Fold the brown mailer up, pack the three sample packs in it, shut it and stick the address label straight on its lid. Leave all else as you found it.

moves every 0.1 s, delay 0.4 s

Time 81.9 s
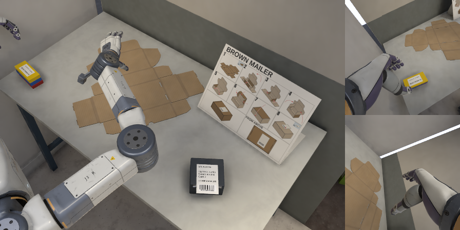C552 R451726495536579550464462585096t515488623i521606624m504606625r487607622l472604602e478694374 L327752543523594475429499430070t515496624i521411626m504411626r488411622l472408608e281695462

R502527488487520516500
R501530488488519516500e492518507
R501530488488518515500
R500528489489516514500
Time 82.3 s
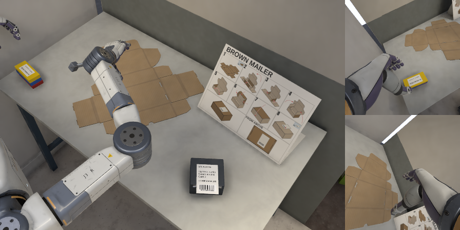C552 R451733490528593525499475597096t515488623i521606624m504606625r487607622l472604602e474697378 L327752543523594475429499430070t515496624i521411626m504411626r488411622l472408608e282694462

R499524491491514512500
R499519492493511509500
R499513494495508506500
R499507497497504503500
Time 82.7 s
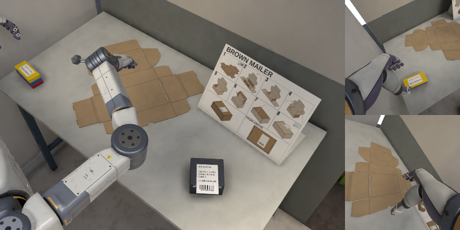C552 R451747483507600500531498595096t515488623i521606624m504606625r487607622l472604602e470705382 L327752543523594475429499430070t515496624i521411626m504411626r488411622l472408608e281694462

hold
hold
R500502500 L502501499
R500510500e501503498 L510505496501502501500
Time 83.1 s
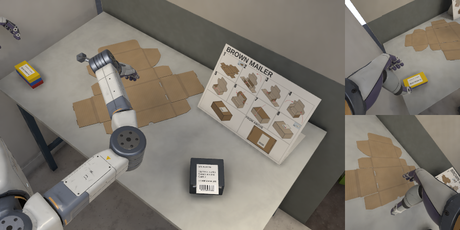C552 R450753480497600493542508590096t515488623i521606624m504606625r487607622l472604602e469708382 L327752543523594475429499430070t515496624i521411626m504411626r488411622l472408608e281694462

R500521499e500507500 L520510492503504502500
R500534500e499513498 L531515488504506503500
R501543500 L539519484505507503500
R500546500 L543522483506508503500
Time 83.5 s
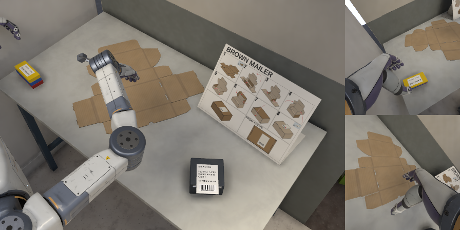C552 R450755480497600492542508590096t515488623i521606624m504606625r487607622l472604602e468708382 L329753543523594475428499431070t515496624i521411626m504411626r488411622l472408608e281694462

R500545500 L544522482506508503500
R499538500 L543521482506508503500
R500529499 L543522482506508503500
R500516500 L543522483506508503500
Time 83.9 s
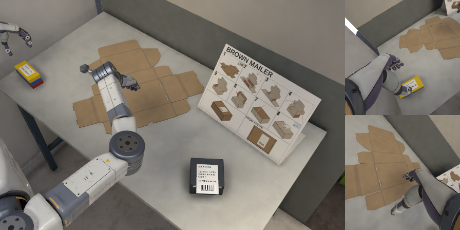C552 R450769480497600492542509590096t515488623i521606624m504606625r487607622l472604602e468713382 L341759538517596479423500437070t515496624i521411626m504411626r488411622l472408608e282694462

L543522483506508504500
L544522482506508504500
R500499500 L543521482506508503500
L543521482506508503500
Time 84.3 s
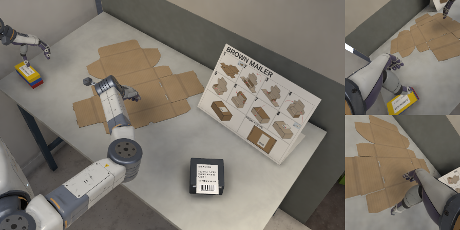C552 R450783480497600492542509590096t515488623i521606624m504606625r487607622l472604602e465722382 L359769531510598486416501446070t515496624i521411626m504411626r488411622l472408608e285694466

L542521483506508503500
L535517486505506502500
L527513489504505502500
L514507494
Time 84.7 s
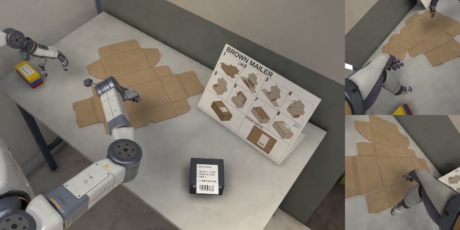C552 R450784480497600492542509590096t515488623i521606624m504606625r487607622l472604602e464723382 L377778524504600494410501456070t515496624i521411626m504411626r488411622l472408608e292695473

L505503497
hold
hold
hold
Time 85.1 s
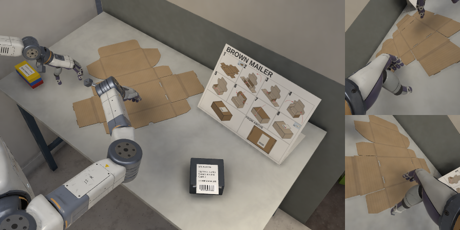C552 R450783480497600492542508590096t515488623i521606624m504606625r487607622l472604602e465723382 L390784519500600500407500464070t515496624i521411626m504411626r488411622l472408608e300699480

Rt517509502i501507497m500503500r500501500
Rt548539497i502520490m500516497r499508497l499502499
Rt559569479i504529482m500529491r498521491l496506496
Rt538588459i505531476m500538482r497526486l492512490
Rt500580455m500530481r496527482l491514488
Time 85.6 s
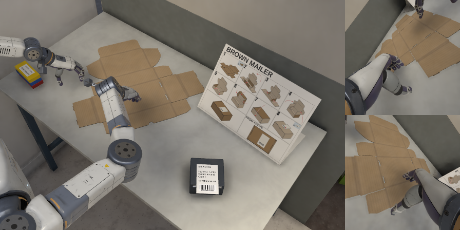C552 R450783480497600492542508590096t515488623i521606624m504606625r487607622l472604602e465723382 L390785518500600500407500464070t515496624i521411626m504411626r488411622l472408608e301700480

Rt483551468r497517486l492513486
Rt486521487i501503496m501504496r498506495l496506493
Rt493504500i501500500m501492507r500498502l498502497
Rt494493511i502491508m500450523r501471517l500494505
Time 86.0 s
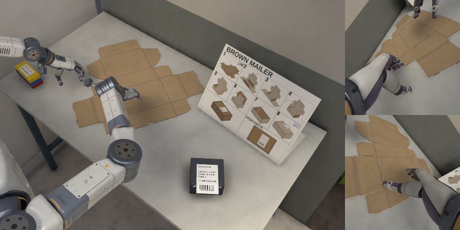C552 R450783480497600492542508590069t577551606i525633608m504636617r486626614l468609599e465723382 L390785518500600500407500464070t515496624i521411626m504411626r488411622l472408608e301700480

Rt486486516i502483514m500403503r505421510l505458515
Rt477481516i502480514m501402455r507401470l514425494
Rt477485509i501484509m502441438r505431442l516428460
Rt484491504i501491504r503474449l519465452
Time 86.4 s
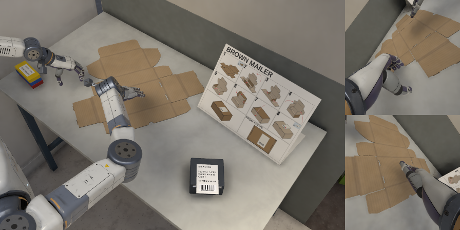C552 R450783480497600492542508590030t563600575i527639602m504650606r483640603l462618591e465723382 L390785518500600500407500464070t515496624i521411626m504411626r488411622l472408608e301700480

Rt493497500r501498478
Rt499498501i500500499m500500496r500500495l499500490
Rt500498500i500500499r500500498l500500496
Rt500498500i500500499r500501496l500501496 Lt516493501i501491498m500496500r500499500
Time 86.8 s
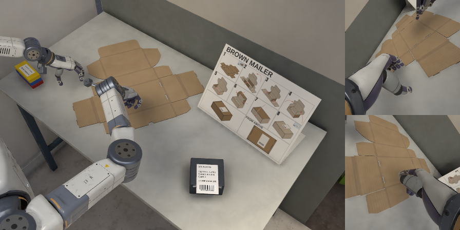C552 R450783480497600492542508590000t540583594i529615620m506540579r490539584l473542587e465723382 L390785518500600500407500464070t515496624i521411626m504411626r488411622l472408608e301700480

Rt500499499i500503498 Lt544468494i502475493m500484500r499490499l499497499
Ri501504498 Lt555442478i504458482m500462495r497471495l495488494
Lt538425460i504462480m500445480r496454483l491477485
Rt499500500 Lt499428455i504472480m500455478r496461482l490474480
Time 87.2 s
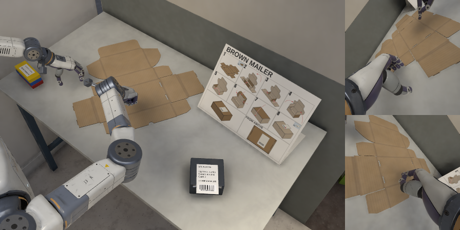C552 R450783480497600492542508590000t533578595i528607624m506540564r490537562l478537557e465723382 L390785518500600500407500464070t516496624i521410625m504411626r488411622l472408608e301700480

Lt485454469i502487488r498479487l492481484
Ri500504498 Lt486480487i501496496m501497496r499491492
Lt492496499i501504504m501509507r499497497
Lt494506509i501514512m500556522r501525514l499505503
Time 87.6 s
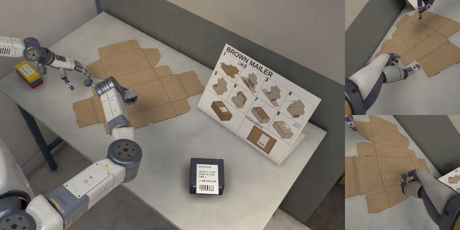C552 R450783480497600492542508590000t533578594i528606624m506540564r490538559l478538554e465723382 L390785518500600500407500464057t574444606i524371610m504372621r485382617l468398604e301700480

Lt488514515i502519515m500599497r504579513l506542514
Lt481519515i502522515m501596456r507601473l514576493
Lt479517512i502515509m504554439r506572444l516571459
Lt486509503i501510505r503526445l516535450
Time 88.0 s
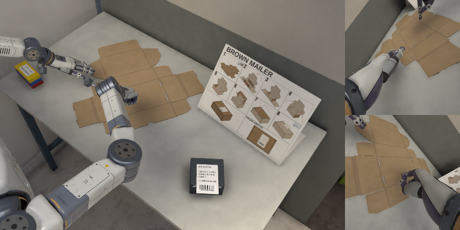C552 R450783480497600492542508590000t532578594i528606624m506540564r490538559l478538554e465723382 L390785518500600500407500464028t560399576i527360601m505352608r483358602l461382591e301700480

Lt493504501i500507503l507506472
Lt499502500m499500496l499500490
R500502500 Lt500502501l499500498
R500514500 Lt500502500l500500498
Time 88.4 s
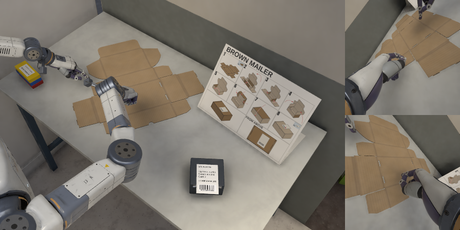C552 R450783480497600492542508590000t532578594i528606624m506540564r490538559l478538554e465723382 L390785518500600500407500464000t539417594i529384619m506460579r490461585l473458586e301700480

R500526500 Ll501499499
R499533499e492514501
R499533500e490517500
R500527500e489520499
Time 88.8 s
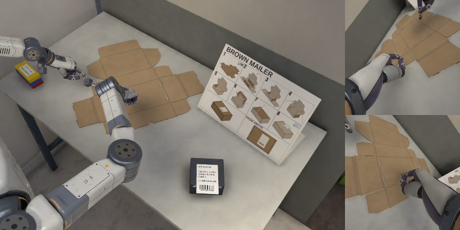C552 R450784480497600492542508590000t532578594i528606624m506540564r490538559l478538554e465723382 L390785518500600500407500464000t533421595i529390621m505460564r490462559l478463556e301700480

R500523499
R498526495
R496532491 L500500500
R497530490i502503498
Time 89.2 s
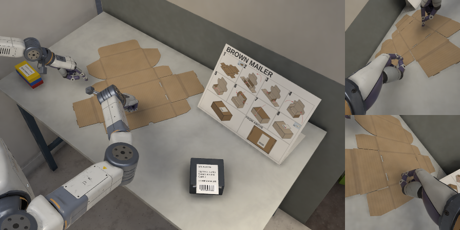C552 R450795480497600492542509590000t532578594i528606624m506540564r490538559l478538554e461729382 L390785518500600500407500464000t533422594i529390621m505460564r490462559l478462555e301700480

Ri503500499
Ri503495500
Ri503490502
Ri503491501
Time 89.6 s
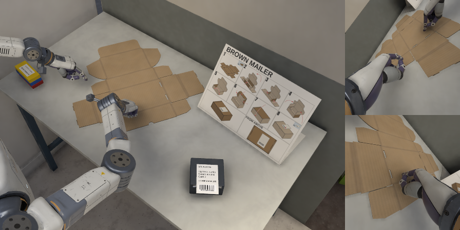C552 R449802479498600496542505591000t532578594i526611622m506540564r490538559l478538554e459735380 L390784518500600500407500464000t533422594i529390621m505460564r490462559l478462555e301699480

Ri504494500
Ri504492501
Ri504490503
Ri505489505
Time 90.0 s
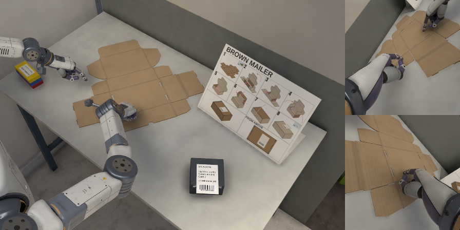C552 R449804478498600501542500591000t532578594i527617618m506540564r490538559l478538554e461737378 L390784517500600500407500464000t533422594i529390621m505460564r490462559l478462555e301700480

Ri505488506
Ri505487507
Ri505486507e488500509 Le502496501
Ri504486507
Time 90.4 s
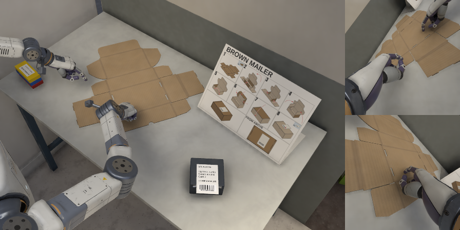C552 R449805478498600501542500591000t532578594i528617615m506540564r490538559l478538554e460737378 L390784517500600500407500464000t533422594i529390621m505460564r490462559l478462555e301700480

Ri504485507
hold
Ri504485506e487502509 Le502496501
Ri504485506
Ri504484506
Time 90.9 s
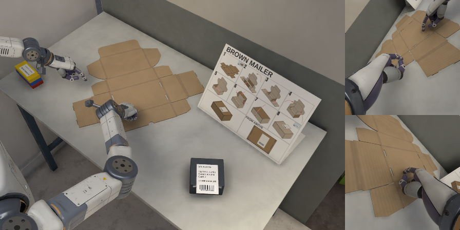C552 R449804478499600502543499590000t532578594i529616617m506540564r490538559l478538554e461737378 L390784517500600500407500464000t533422594i529390621m505460564r490462559l478462555e301699481

Re487501510 Le502496501
Ri504482507
Ri504481507
Ri504479507e487502509 Le502495501
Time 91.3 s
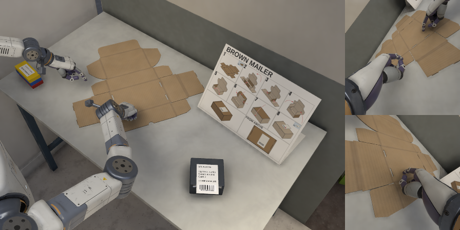C552 R449804478499600502543499590000t532578594i529616619m506540564r490538559l478538554e461737378 L390784517500600500407500465000t533422594i529390621m505460564r490462559l478462555e302698481

hold
Re487502509 Le504492502
Ri503479506
Le504492502
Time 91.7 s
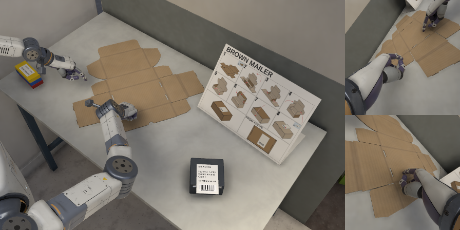C552 R449804478499600502543499590000t532578594i529615620m506540564r490538559l478538554e461737378 L390784517500600500407500464000t533422594i529390621m505460564r490462559l478462555e302697481

Ri502478506 Le506490503
Le509486504
Ri502477506 L501505504e510486504
Ri502477506 L501514504e505503503
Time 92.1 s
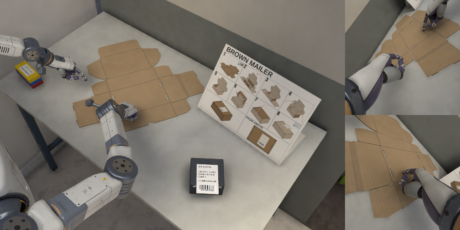C552 R449804479499600502543499590000t532578594i530614620m506540564r490538559l478538554e461737378 L390784517500600500407500464000t533422594i529390621m505460564r490462559l478462555e304694482

Ri502476506 L502526504e493532499
Ri501475506 L501539504e482566490
Ri501475506 L500544505e483578483
Ri501474506 L501538505
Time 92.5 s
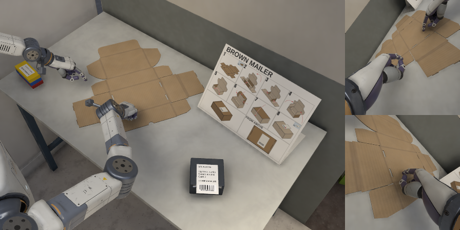C552 R449804479499600502543499590000t532578594i529613620m506540564r490538559l478538554e461737378 L390784517500600500407500465000t533422594i529390621m505460564r490462559l478462555e307689483

Ri501474506 L504527504
Ri501473506 L505516504
L506509504
Ri501472505 L509505506
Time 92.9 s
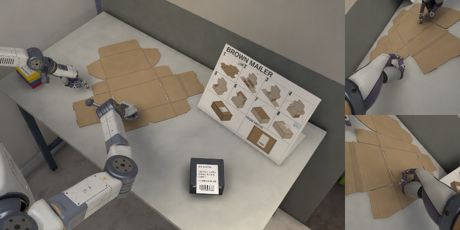C552 R449804479499600502543499590000t532578594i529612621m506540564r490538559l478538554e461737378 L390799518500600500407500464000t533422594i529390621m505460564r490462559l478462555e302711480

Ri500472505 L513504508
Ri500471505 L511503507
Li499495498
Ri500471506 L503504504i499494498
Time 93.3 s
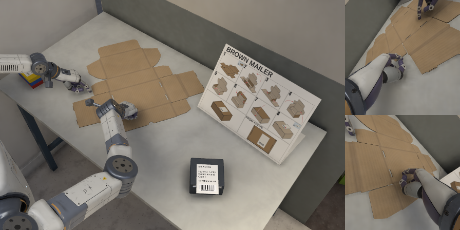C552 R450804479499600502543499590000t532578594i529612621m506540564r490538559l478538554e460737378 L392804518500600500406500465000t533422594i529390621m505460564r490462559l478462555e302722477

L502503504i499491497
Ri500471506 L502503504501500498500i499492498
Ri500470506 L501503504502500494500i500491497
R498522495 L501501504503499491500i500490497
L502500504504499489500i500489496
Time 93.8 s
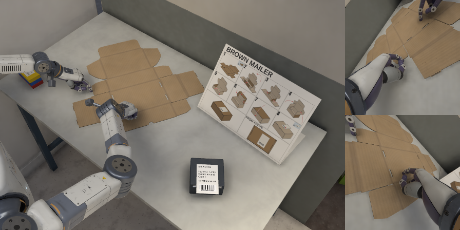C552 R449804479499600502543499590000t532578594i529613620m506540564r490538559l478538554e460737378 L394803519501600500406501465000t533422594i528399624m505460564r490462559l478462555e304726477

Ri500470507 L504499504504500488500i500488496
Ri500469507 L505499505504500488500i500487496
L506497505504499489500i501486495
Ri499468507 L507496506503499490500i502485495
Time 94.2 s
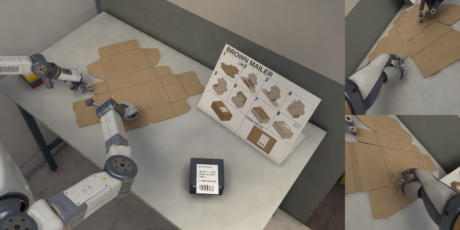C552 R449804479499600502543499590000t532578594i529612620m506540564r490538559l478538554e460737378 L394803519510599504407510465000t533422594i528398623m505460564r490462559l478462555e301724476

L508494507502500493500i502484494
Ri499467506 L509493508501500496500i503483494
Ri500468506 L510491507500500500500i501500500
L511489506498500503500i500507503e510471520
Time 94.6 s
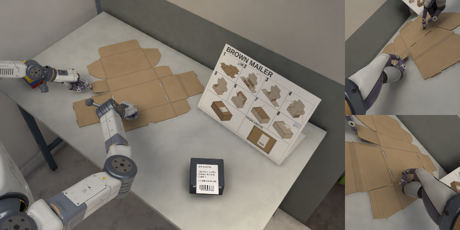C552 R449804479499600502543499590000t532578594i529612620m506540564r490538559l478538554e460737378 L395802519524597509409525466000t533422594i527398624m505460564r490462559l478462555e299725474

Ri500468506 L512489507497500506500i499507503e515470523
L514489509497500508500i499505502e514483516
L516494509497499508500
Ri499467505 L518498510497499508500i500501500
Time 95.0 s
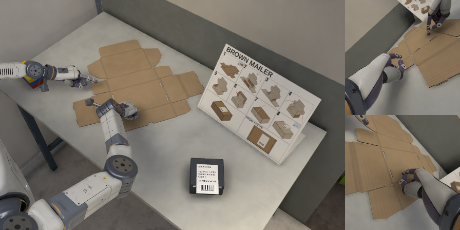C552 R450804479499600502543498590000t532578594i529611621m506540564r490538559l478538554e460737378 L399797521529595511411531467000t533422594i529384619m505460564r490462559l478462555e299724475

L520502510496500507500
L522500512497500507500
Ri499466505 L523502512497500507500
L524504511497500507500
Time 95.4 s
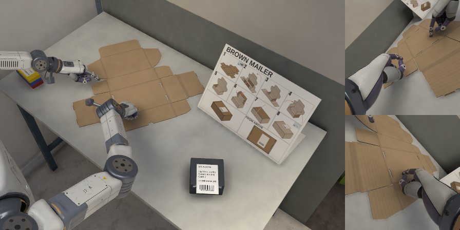C552 R450803479499600502543498590000t532578594i529611621m506540564r490538559l478538554e460737378 L403792523521597508409522466000t533422594i528390621m505460564r490462559l478462555e304720479

L523508510498500506500
L521510510498500505500
L517514509498500505500
L515515508498500505500
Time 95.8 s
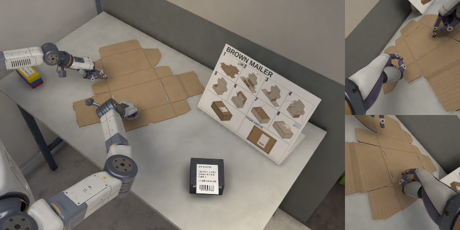C552 R450803480499600502543498590000t532578594i529611621m506540564r490538559l478538554e460737378 L411792526511599504407511464000t533422594i529390621m505460564r490462559l478462555e313731480

L511516506
L507515505
L504512504
L502508504
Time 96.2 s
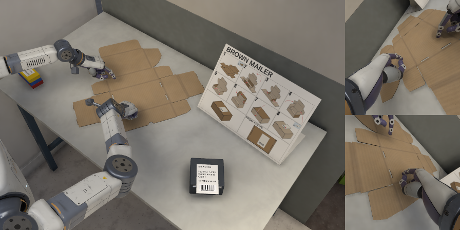C552 R450803480499600502543498590000t532578594i529611621m506540564r490538559l478538554e460737378 L420795529502600500407502464000t533422594i529390621m505460564r490462559l478462555e327740482

L502506503
hold
hold
hold
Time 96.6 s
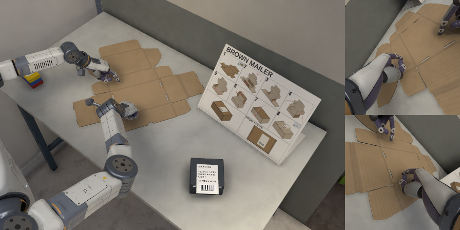C552 R450803480499600502543498590000t532578594i529611621m506540564r490538559l478538554e460737378 L422799530500600500407500464000t533422594i529390621m505460564r490462559l478462555e330742481

hold
hold
L501504504
L501506505
L502506505
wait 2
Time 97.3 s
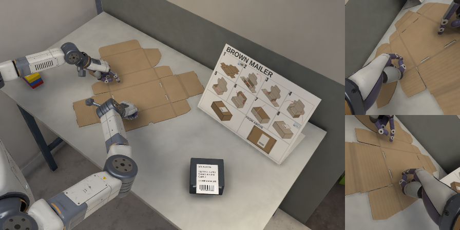C552 R450803480499600502543498590000t532578594i529611621m506540564r490538559l478538554e460737378 L422800530500600500407500464000t533422594i529390621m505460564r490462559l478462555e330742481

hold
L500490503
L498477502
L496464501500501500500
L492460499
